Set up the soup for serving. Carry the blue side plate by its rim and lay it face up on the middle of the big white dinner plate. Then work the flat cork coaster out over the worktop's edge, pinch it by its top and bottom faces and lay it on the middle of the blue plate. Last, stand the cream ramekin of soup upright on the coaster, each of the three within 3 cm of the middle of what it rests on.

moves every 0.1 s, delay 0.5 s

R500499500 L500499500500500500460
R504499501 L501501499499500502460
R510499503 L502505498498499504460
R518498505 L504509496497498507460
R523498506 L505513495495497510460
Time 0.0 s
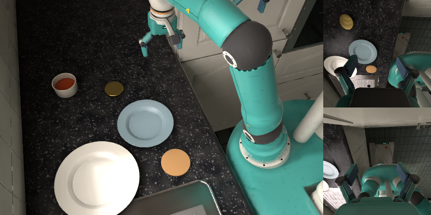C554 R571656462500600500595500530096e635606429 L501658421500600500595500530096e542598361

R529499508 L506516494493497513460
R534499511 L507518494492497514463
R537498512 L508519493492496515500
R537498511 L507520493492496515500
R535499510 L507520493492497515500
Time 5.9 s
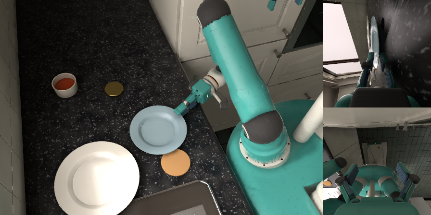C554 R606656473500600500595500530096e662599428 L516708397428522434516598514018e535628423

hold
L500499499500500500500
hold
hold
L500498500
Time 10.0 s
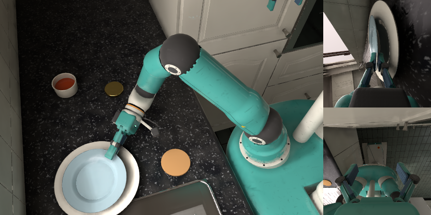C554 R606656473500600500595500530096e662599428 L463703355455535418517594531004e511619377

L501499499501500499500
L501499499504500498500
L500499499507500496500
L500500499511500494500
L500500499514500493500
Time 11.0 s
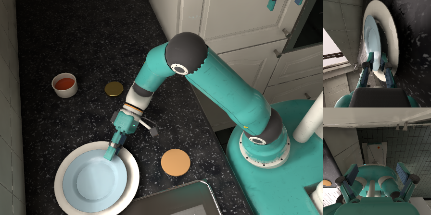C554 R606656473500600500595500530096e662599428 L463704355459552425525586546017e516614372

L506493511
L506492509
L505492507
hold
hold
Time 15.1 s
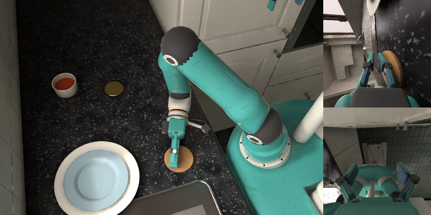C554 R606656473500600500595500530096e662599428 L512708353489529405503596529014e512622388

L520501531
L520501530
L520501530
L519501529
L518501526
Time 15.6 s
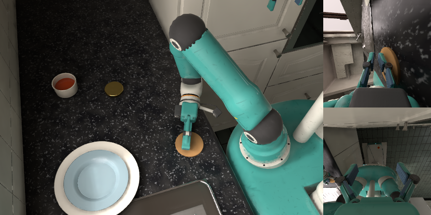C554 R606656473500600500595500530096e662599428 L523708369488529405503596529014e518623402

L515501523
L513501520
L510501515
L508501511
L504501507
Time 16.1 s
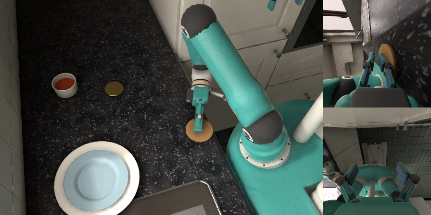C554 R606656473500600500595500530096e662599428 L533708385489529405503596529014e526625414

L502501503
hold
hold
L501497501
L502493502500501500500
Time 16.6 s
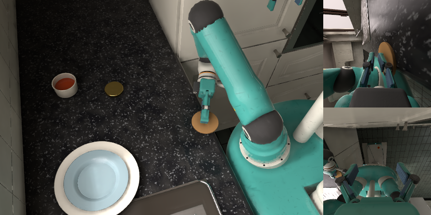C554 R606656473500600500595500530096e662599428 L537708392489529405503596529014e530626418

L505490505498505501500
L509491508496509502500
L514494511494512503500
L516497514494514503500
L517499515493516503500
L518500515493516503500
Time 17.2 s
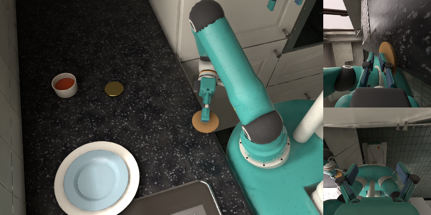C554 R606656473500600500595500530096e662599428 L538706393487529405504596528016e533625419

L516502514493516503500
L514505512493515503509
L509510508493515503500
L505515505494514503500
L501516502495512502500
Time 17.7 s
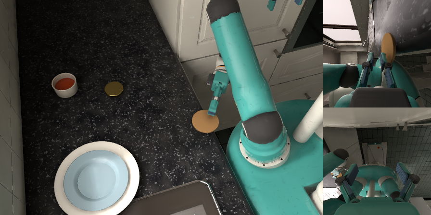C554 R606656473500600500595500530096e662599428 L546704400461516409504599516017e550630432

L499513500496509501500
L499507499
hold
hold
hold
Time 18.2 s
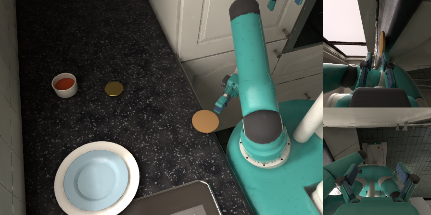C554 R606656473500600500595500530096e662599428 L552710405437503423501600503026e566642442

L498499497
L495499494
L492499491
L491498489
L492498490
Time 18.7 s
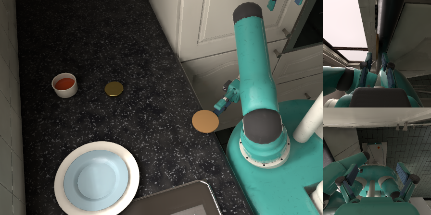C554 R606656473500600500595500530096e662599428 L551713405433500426500600500026e567645443

L494499492
L497499496
hold
hold
L500499500500500500474
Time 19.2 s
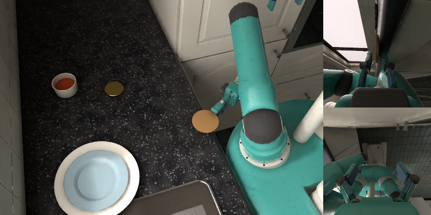C554 R606656473500600500595500530096e662599428 L547713400433500426500600500026e563644443

hold
L500499499
hold
hold
hold
hold
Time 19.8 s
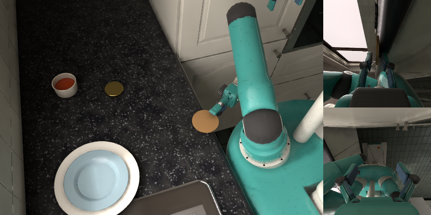C554 R606656473500600500595500530096e662599428 L546713400433500426500600500016e562644443

hold
L500493500
L500486499501498500500
L496479497502496499500
L491475494503496499500
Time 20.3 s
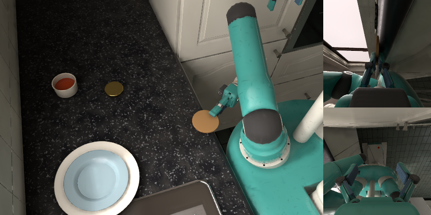C554 R606656473500600500595500530096e662599428 L546713400433500426500600500006e562644443

L483473489503495499500
L475472485503495498500
L467473481503495498500
L462475478503495499500
L459476476503495499500
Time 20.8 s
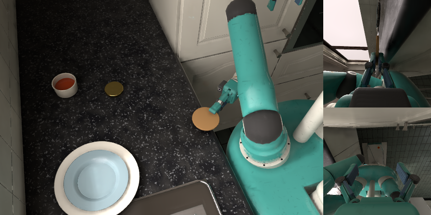C554 R606656473500600500595500530096e662599428 L544705398436504423502600503006e558635437

L458477476503495499500
L459478476503495498500
L459480476503495498500
L458486476503496499500
L457493476503496499500
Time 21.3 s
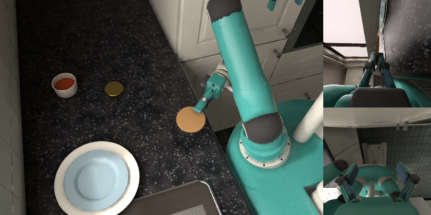C554 R606656473500600500595500530096e662599428 L524690387446512417505599511006e538618416

L456501476503495499500
L455507476503495498500
L455512476503496498500
L455514476504496499500
L456514476504496498500
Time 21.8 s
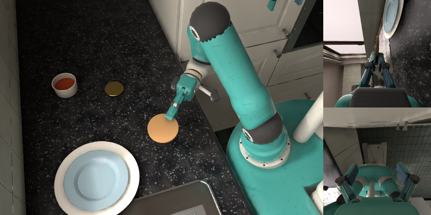C554 R606656473500600500595500530096e662599428 L500683373456519412506598518006e527610390

L456513476504496498500
L458513478503496498500
L462513480503495498500
L467511482504496499500
L472510485504497499500
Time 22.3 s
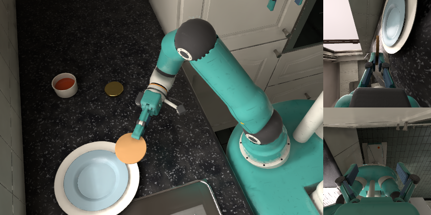C554 R606656473500600500595500530096e662599428 L476690359466525409508597524006e518614380

L480511488504498499500
L486511491504498499500
L492510495503499499500
L497508497503500499500
L499506498
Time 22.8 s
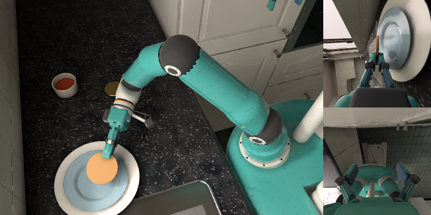C554 R606656473500600500595500530096e662599428 L459696350474531409508595530006e510621376

L500504498502500499500
L500502499
hold
hold
L500499500500500500518
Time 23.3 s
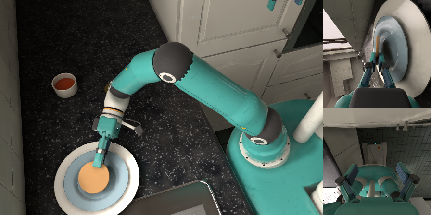C554 R606656473500600500595500530096e662599428 L455701347477537410509593535006e507624374

hold
hold
L500499499
hold
hold
hold
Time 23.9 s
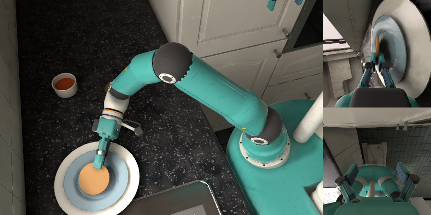C554 R606656473500600500595500530096e662599428 L455701347477538410510593537010e507624374

L500500499503500500500
L500501499507500498500
L500502499512500497500
L500502499515500496500
L501502499516500496500
L500503499516500496500
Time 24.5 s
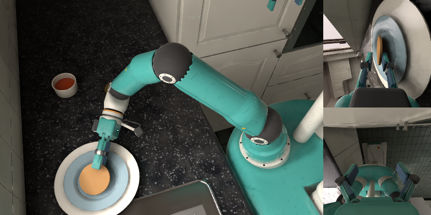C554 R606656473500600500595500530096e662599428 L455702347477538411510592537024e507623374

L500502502514500497500
L501501505511500498500
L502498508506500499500
L503496510502500499500
L503494510
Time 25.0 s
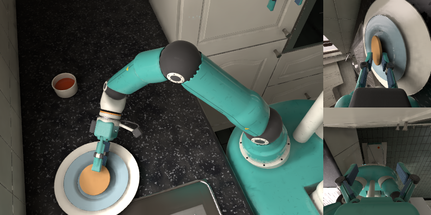C554 R606656473500600500595500530096e662599428 L455704346481563424516578561024e513617368

L502493507
hold
hold
hold
L500493501503501500500
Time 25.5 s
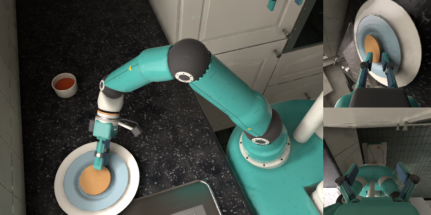C554 R606656473500600500595500530096e662599428 L456703350482571431518571568024e516614368

L501485502505502501500
L502477503508503502500
L501473505510503502540
L496472510512504502540
L491475516513504502540
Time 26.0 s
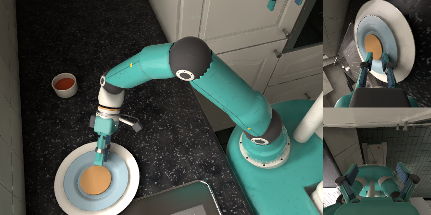C554 R606656473500600500595500530096e662599428 L456702352482571432518571569024e517613368

L484482523513504502540
L477489531513505502540
L471496537512505502538
L468500541513505502500
L467502543513504502500
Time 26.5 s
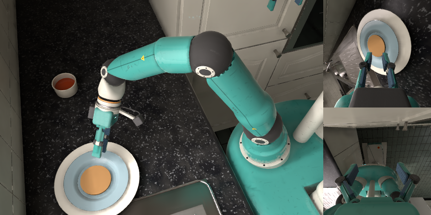C554 R606656473500600500595500530096e662599428 L455689355476581447520558579038e528605363

L466502544513504503500
L469502546513505503500
L473502547513505503500
L477502548513505503500
L481502550514505503500
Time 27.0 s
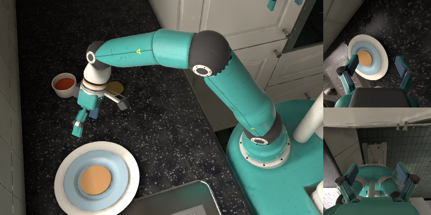C554 R606656473500600500595500530096e662599428 L441686375469590470526538589096e521610367

L484503551513504502500
L486504549512504502500
L487506541510504502500
L489507530508503502500
L493507518505501501500
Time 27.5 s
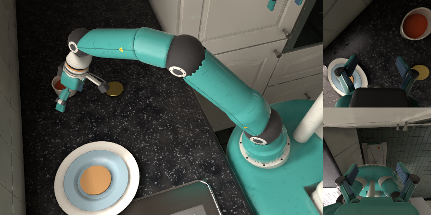C554 R606656473500600500595500530096e662599428 L426687401464593495532517593096e511620376

L496505508503501501500
L498503503
L499502501
hold
hold
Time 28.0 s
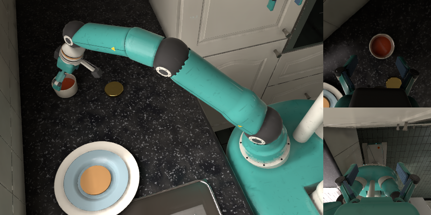C554 R606656473500600500595500530096e662599428 L419691423461591514538501593096e505629383

hold
L499503500
L497508501
L495513502
L493516503
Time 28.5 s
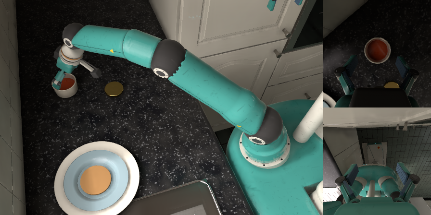C554 R606656473500600500595500530096e662599428 L418692425461591516539500592096e505629383

L493518503
L493517503
L493515503
L494514503
L495511502
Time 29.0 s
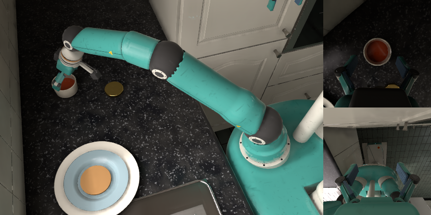C554 R606656473500600500595500530096e662599428 L416697425461591516539500592096e502633385

L496508501
hold
hold
L500498500500500500481
L500499500
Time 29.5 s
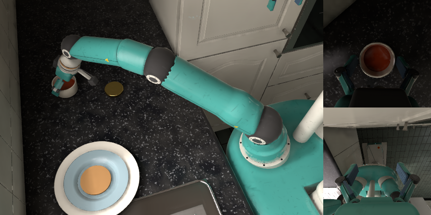C554 R606656473500600500595500530096e662599428 L412707427461591516539500592096e499641387

hold
hold
hold
hold
hold
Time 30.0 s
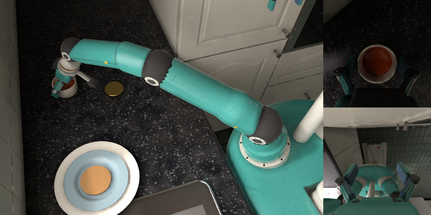C554 R606656473500600500595500530096e662599428 L412708428461591516539500592096e498642388

hold
L500495499500499500490
L501491498
L501486497
L502484495500499500500
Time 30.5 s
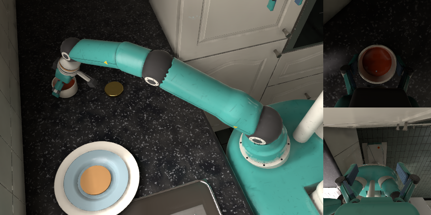C554 R606656473500600500595500530096e662599428 L412708428461591516539500592084e499642388

L504482491
L506483487500499500500
L508485481500498500500
L510488477
L512492472500498500500
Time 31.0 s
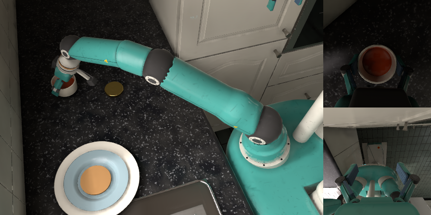C554 R606656473500600500595500530096e662599428 L412704426461591516537500593083e499640387

L514495468
L515496465500498499500
L516497465
L516498465500498500500
L515498464
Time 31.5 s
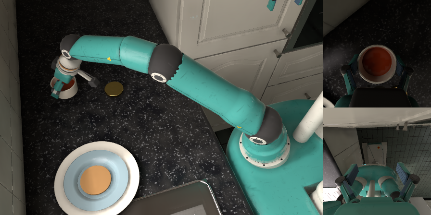C554 R606656473500600500595500530096e662599428 L417698416460591515534500594083e504628379

L515498464500498499500
L515498464
L515498464499498500500
L516498464
L516498464500499500500
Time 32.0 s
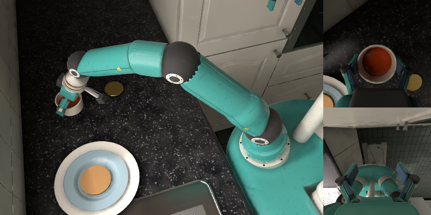C554 R606656473500600500595500530096e662599428 L425697397459590514532500595083e512617368

L515498464500498500500
L515499465
L515498465500498499500
L516498464500498499500
L516499464500498500500
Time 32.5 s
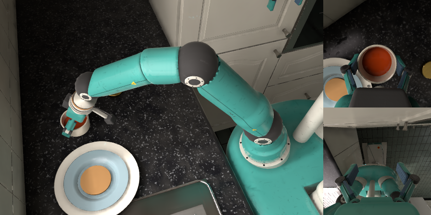C554 R606656473500600500595500530096e662599428 L433697377459590512529500596083e520611360

L515499465499498500500
L514499467
L513499469500498500500
L513501472
L510502477
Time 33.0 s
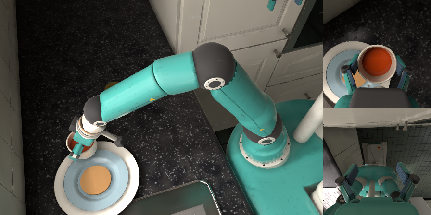C554 R606656473500600500595500530096e662599428 L442697357459590511525499597083e527606355

L508503482499499499500
L506505488
L504506492500499500500
L502505495
L501505497
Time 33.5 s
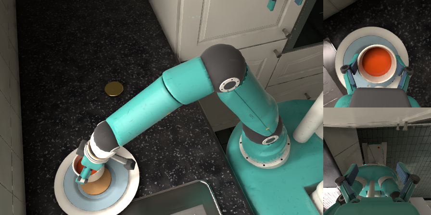C554 R606656473500600500595500530096e662599428 L449698340459590510523500597083e530605352

L500505499
L500504500
L501502500
L501501500
hold
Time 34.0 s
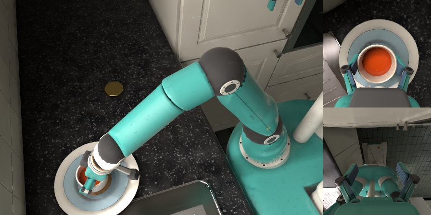C554 R606656473500600500595500530096e662599428 L450702337459591509522500598083e528606351

hold
hold
L500499500500500500512
hold
hold
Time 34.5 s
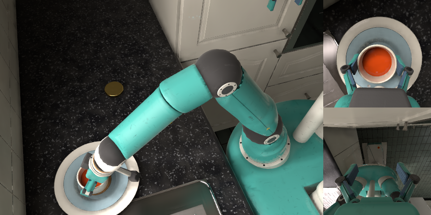C554 R606656473500600500595500530096e662599428 L450704337459591509522500598083e528607351

hold
hold
hold
hold
hold
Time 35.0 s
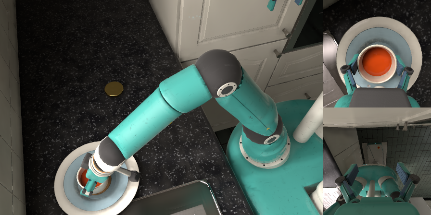C554 R606656473500600500595500530096e662599428 L450704337459591509522500598083e527607351

hold
hold
L501496500
L503492499
L506486499
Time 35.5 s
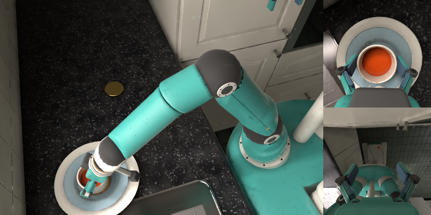C554 R606656473500600500595500530096e662599428 L450704337459591509522500598096e527607351

L508480498
L509475498
L509471498
L510467497
L511463497
L512462497
